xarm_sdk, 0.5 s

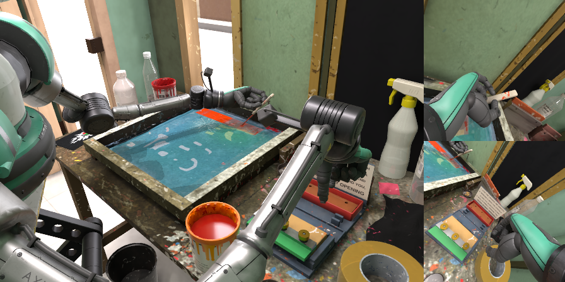R 599 -164 196, -1 1 -100, 78 62 0, 18, tips 15 23 124, 15 70 126, 6 43 74, -10 40 66, -22 39 59. L 701 328 143, 55 -80 -23, -83 -55 -9, 4, tips 16 -34 107, 18 -60 109, 7 -45 62, -10 -43 56, -22 -42 51. Base. Camera 277 -567 597, 22 83 -51, 95 -30 -7
right.set_servo_cartesian([599.0, -164.3, 196.1, 180.0, -0.6, 128.4])
right.set_gripper_position(162)
right.move_thumb(15.2, 23.3, 124.3)
right.move_index(15.3, 70.1, 125.7)
right.move_middle(6.1, 43.1, 73.6)
right.move_ring(-9.8, 40.3, 65.9)
right.move_little(-21.5, 38.9, 59.4)
left.set_servo_cartesian([701.3, 327.9, 142.8, -158.4, -75.8, -77.6])
left.set_gripper_position(35)
left.move_thumb(16.0, -33.6, 106.8)
left.move_index(18.0, -59.9, 108.6)
left.move_middle(6.7, -45.2, 62.3)
left.move_ring(-10.1, -43.3, 55.8)
left.move_little(-21.7, -41.7, 51.1)
base.move(0.0, 0.0, 0.0)

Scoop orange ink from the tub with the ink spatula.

right.set_servo_cartesian([599.1, -164.4, 196.1, 180.0, -0.6, 128.4])
right.move_thumb(15.0, 23.4, 124.3)
right.move_index(15.2, 69.8, 125.7)
right.move_middle(5.8, 43.4, 74.0)
right.move_ring(-9.9, 40.2, 65.8)
right.move_little(-21.0, 38.9, 59.1)
left.set_servo_cartesian([734.7, 262.8, 141.6, -156.9, -75.9, -79.2])
left.set_gripper_position(0)
left.move_thumb(17.5, -46.3, 99.8)
left.move_index(20.5, -47.9, 101.1)
left.move_middle(6.7, -44.4, 63.0)
left.move_ring(-10.2, -43.5, 55.5)
left.move_little(-21.9, -41.6, 51.4)
base.move(-0.1, 0.1, 0.0)
